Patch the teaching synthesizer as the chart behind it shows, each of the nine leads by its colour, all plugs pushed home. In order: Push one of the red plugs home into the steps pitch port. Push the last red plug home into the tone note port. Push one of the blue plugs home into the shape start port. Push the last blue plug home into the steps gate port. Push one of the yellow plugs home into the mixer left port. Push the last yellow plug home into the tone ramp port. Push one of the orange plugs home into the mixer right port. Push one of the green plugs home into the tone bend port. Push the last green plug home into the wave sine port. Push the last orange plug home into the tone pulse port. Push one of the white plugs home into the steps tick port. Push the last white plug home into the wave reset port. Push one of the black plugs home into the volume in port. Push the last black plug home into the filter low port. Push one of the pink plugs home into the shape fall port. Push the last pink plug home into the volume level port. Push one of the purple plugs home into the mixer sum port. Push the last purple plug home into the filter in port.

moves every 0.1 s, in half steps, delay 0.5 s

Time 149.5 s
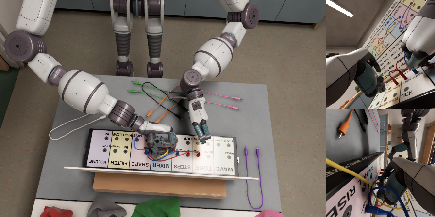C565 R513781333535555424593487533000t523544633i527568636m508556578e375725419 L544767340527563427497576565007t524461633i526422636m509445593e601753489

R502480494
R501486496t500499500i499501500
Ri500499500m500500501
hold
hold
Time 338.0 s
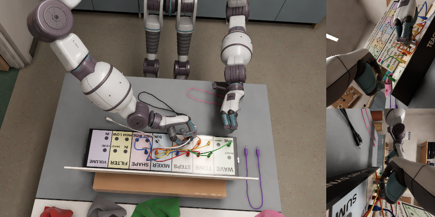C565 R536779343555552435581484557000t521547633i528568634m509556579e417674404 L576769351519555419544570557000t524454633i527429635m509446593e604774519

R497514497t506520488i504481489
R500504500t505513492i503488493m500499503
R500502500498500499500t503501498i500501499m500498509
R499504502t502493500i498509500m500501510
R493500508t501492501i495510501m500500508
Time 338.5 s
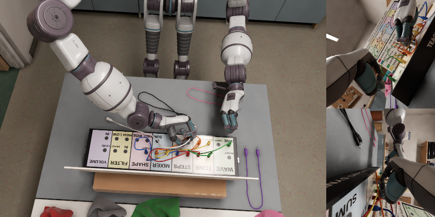C565 R536779343555552435581485557000t521547633i528568634m509556579e417674404 L577769351519555418544570557000t524454633i527429635m509446593e604774519

R491486513t501492501i496509501m500500506
R485472517i498503500
R480464523t500499500i499500500
R478454526t500501500
R478448526
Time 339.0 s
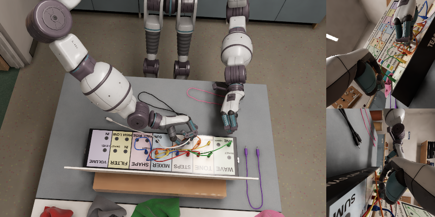C565 R536779344555552435581484556000t524543633i529573634m509555588e415674405 L576769350519555419544570557000t524454633i527429635m509446593e604775519

R484458521e467472516
R490474515e478484513
R496490507
hold
hold
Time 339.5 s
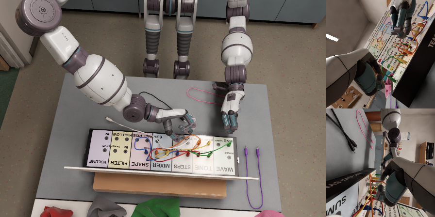C565 R532771348555552435581485556008t524538633i526578635m509554593e408668408 L577768350519554418544570557000t524454633i527429635m509446593e604775519

hold
hold
hold
R499504502
hold
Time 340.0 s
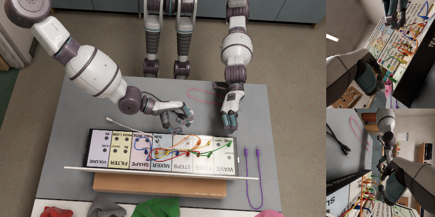C565 R529764352555552435581485557007t524539633i526578635m509554593e403663410 L577769350519555418544570557000t524454633i527429635m509446593e604774519

hold
hold
R495500509502504501500t500496500i500503500 L502492501502502501500t500504500i500496500
R488498519503506503500 L502480504505506504500t500507500i499493500
R480492535506512505500t500497500 L503460505510510506500t500506500i499494500
R473488548508516507500 L505448507515512508500
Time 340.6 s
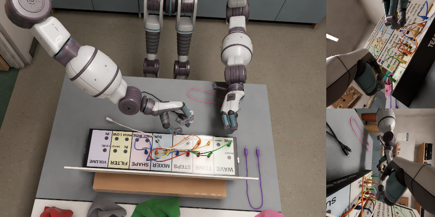C565 R529764352555552435581485557007t524539633i526578635m509554593e403663410 L576769350519555418544570557000t524454633i527429635m509446593e604774519

R474490551509516505500 L505448507515512508500
R476492540507514504500 L503460508513510506500
R481492534507512504500 L503464505513508506500
R479492532507512504500 L502464504513508506500
R472490532507514504500e448600580 L502466507514508505500
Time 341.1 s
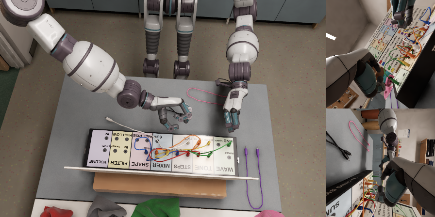C565 R525763358548556433586486549012t524535633i526581635m509554593e393667417 L577761351512560421545568558006t524461633i526423635m509446593e618769515

R468490530507516504500e457586576 L502468510514508505500
R465486528509520505500e468568570 L504464511516508503500
R459482525512524505500e472562571 L505460515520508504500
R452482522513528506500 L505464518526508504500
R447484518516530506500 L504468522530508502500
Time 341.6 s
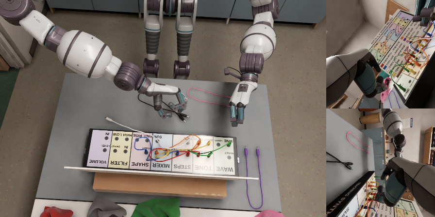C565 R518760368537563432592487537012t524535633i526581635m509554593e377688435 L577752354503570429546563563007t524461633i526422635m509446593e637759508

R447478512517530505500e482528548 L503470524533508502500
R444480509519532503500e486534549 L503478527534506501500
R442480508519532503500e492540549 L503482530535504499500
R442478505519532503500e494538546 L503484532537502500500
R442478505518532500500e498536541 L505484534540500500500
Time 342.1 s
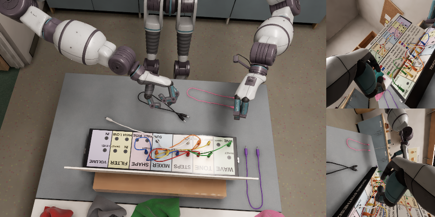C565 R507757374520571433598489517012t524535633i526581635m509554593e370701450 L577744358496581442549553570007t524461633i526422635m509446593e651748501

R442478505518534500500e501536538 L505484534541498499500
R442480505520534499500e504538535 L502478531537498498500
R442478502518534497500e505536534 L502472528531498495500
R442480505518532497500e508538531 L501474523524498494500
R441476504518532495500e510538531 L500476516515498495500
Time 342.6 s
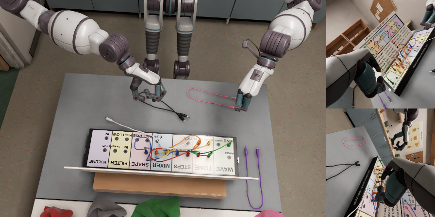C565 R489750376499584445598491484012t524535633i526581635m509554593e366711465 L578739369494596473551526582007t524461633i526422635m509446593e665729488

R439478505518534495500e513540530 L499486510510498495500
R441480504518534495500e523550528 L500494503
R442478502518534492500e544578528
R441480504516534490500e570602527
R441482507516534490500e586610520
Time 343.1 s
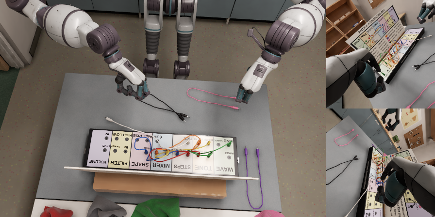C565 R474745378488591461590493457012t524535633i526581635m509554593e366718473 L579734376498600496550505586007t524461633i526422635m509446593e667722479

R440480508516534490500e598602509
R440480511515534489500e606594500
R438480512515534489500e610582490
R443482514515532489500e604566482
R451480513511528491500e591548476
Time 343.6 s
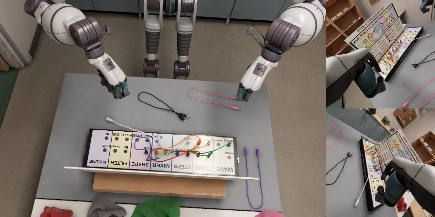C565 R456739380488598482569495428012t524535633i526581635m509554593e380741483 L579732377499600499550501587007t524461633i526422635m509446593e667721476

R463486512509522492500e569534476
R475492507507516495500e545520479
R487492502e524508484
R498496499502502501500
hold
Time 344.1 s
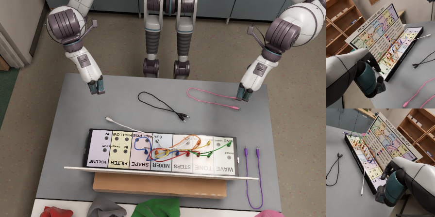C565 R440734385498600497545498411012t524535633i526581635m509554593e406761483 L579732377499600499550502587007t524461633i526422635m509446593e667721476

hold
hold
hold
hold
R501498498
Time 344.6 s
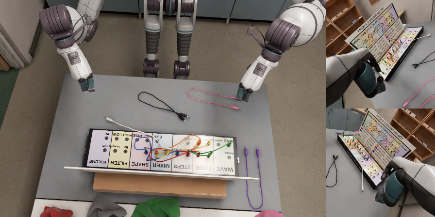C565 R436733386500600500538500408012t524535633i526581635m509554593e413764480 L579732377499600499550501587007t524461633i526422635m509446593e667721476

hold
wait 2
L490502499500502500500t500495500i500503500
L479506500500506500500t500493500i501505500
L462514498500514500500i501505500
L445522496500520500500t500499499i500502499
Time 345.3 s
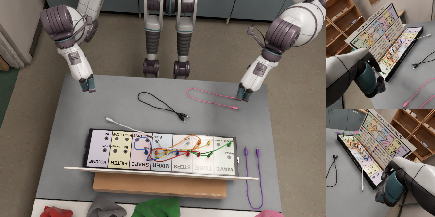C565 R436733386500600500538500408012t524535633i526581635m509554593e413764480 L579732377499600499550501587007t524461633i526422635m509446593e667721476

L423530496500526500500t501493496i501507496m500500497
L409534497500530500500t500499500i500502500m499500500e444546451
L399536497500534500500t500498499i500503499m500500499
L396538497500534500500t501493497i502508497m500500497
L396536497500534500500t500502501i500498501m500500501
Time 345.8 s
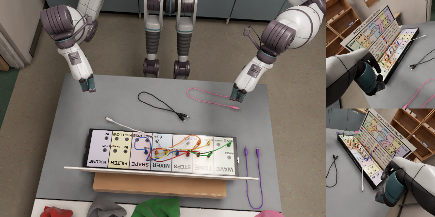C565 R436733386500600500538500408012t524535633i526581635m509554593e413764480 L571735377499600499558501582000t524455633i527427635m509446593e663725471

L396538497500536503500t499504502
L396538497500536503500
L396538497500536500500i499499501
L396536497500534500500
L396538497499534502500
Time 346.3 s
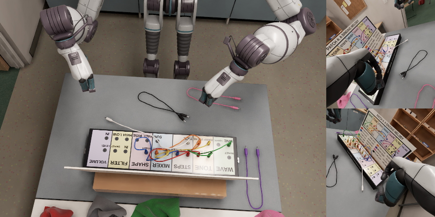C565 R436733386500600500538500408012t524535633i526581635m509554593e413764480 L548744376500600499577501563000t525450631i529434633m509446590e651734460

L398538498500534503500
L398536498500536503500
L398536495499536502500
L396538497500534500500e410512460
L396538497500534500500
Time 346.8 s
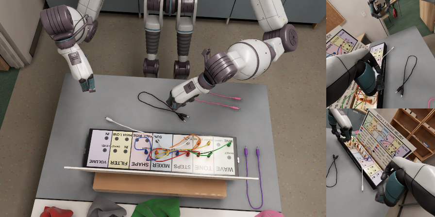C565 R436733386500600500538500408012t524535633i526581635m509554593e413764480 L520754375500600499594500535000t524454633i527429635m508446593e632741445

L398538498499534502500
L398536498499536502500
L398536498499536502500
L396536497500534500500
L398538498500534500500
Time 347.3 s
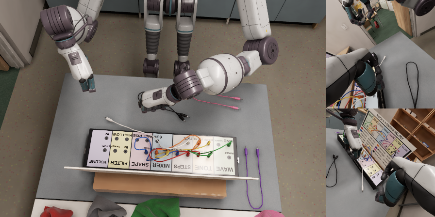C565 R436733386500600500538500408012t524535633i526581635m509554593e413764480 L493764374500600500600500503000t524455633i527429635m508446593e609745433

L401536498499534502500
L405534496499532502500
L418528497499528502500
L433522500499522502500
L456514499497514500500
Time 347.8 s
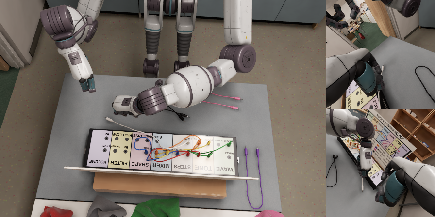C565 R436733386500600500538500408012t524535633i526581635m509554593e413763480 L466774373500600500596500470000t524455633i527429635m508446593e583743423

L473510500497508500500
L489504501500504500500
hold
hold
hold
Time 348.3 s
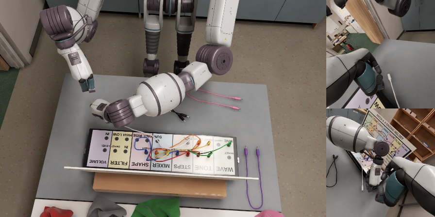C565 R436733386500600500538500408012t524535633i526581635m509554593e413763480 L444782372499600500585501447000t524455633i527429635m508446593e557737417

L500512500
L501526498499500502500
L500546500e502508504
L500558500e507498495
L501556498e504498498
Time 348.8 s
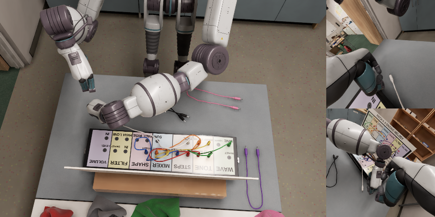C565 R436733386500600500538500408012t524535633i526581635m509554593e413764480 L441783372500600500583500445000t524455633i527429635m508446593e553736416

L503544497e499504504
L500534500499500502500
L502528504
L506516511
L514508520
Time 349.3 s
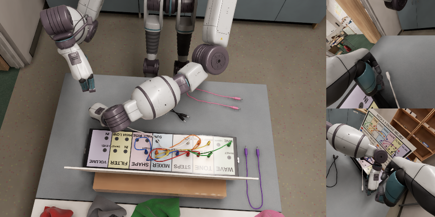C565 R436733386500600500538500408012t524535633i526581635m509554593e413764480 L441794372499600499583500445000t524455633i527429635m508446593e553737417

L519504527
L520500528
L514494523
L506484511
L500470500
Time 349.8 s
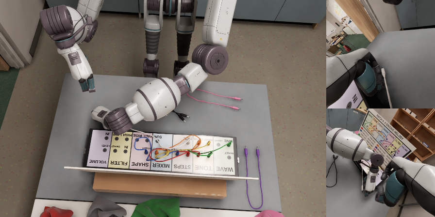C565 R436733386500600500538500408012t524535633i526581635m509554593e413764480 L442800373499600499583500445000t524455633i527429635m508446593e553739418

L497458495
L495444493
R500500500 L497436495
L498446496
L498466499
